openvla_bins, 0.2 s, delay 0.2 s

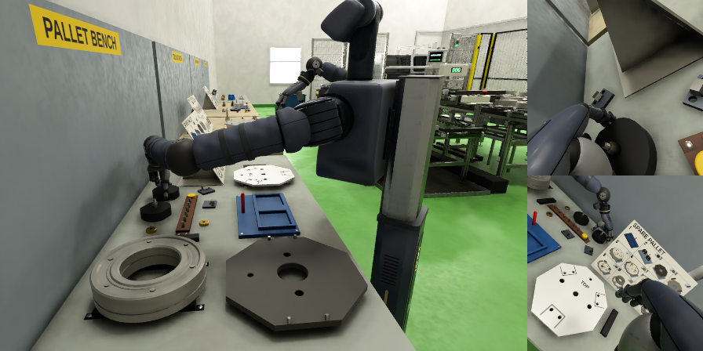R 125 -279 1379, 0 95 32, -96 9 -25, 96, tips 15 -12 123, 21 106 124, 4 106 125, -13 107 122, -28 104 102. L -373 55 1186, 0 95 32, 30 30 -90, 96, tips 15 11 123, 23 -104 125, 6 -105 125, -10 -40 66, -22 -39 60. Base. Camera 463, 0 -95 -32

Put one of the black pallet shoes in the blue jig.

128 128 128 128 128 128 255 128 128 128 128 128 128 128 128 128 128 128 128 128 128 128 128 128 128 128 128 128 185 128 124 130 127 127 129 128 127 128 128 127 127 128 128 128 128 128 128
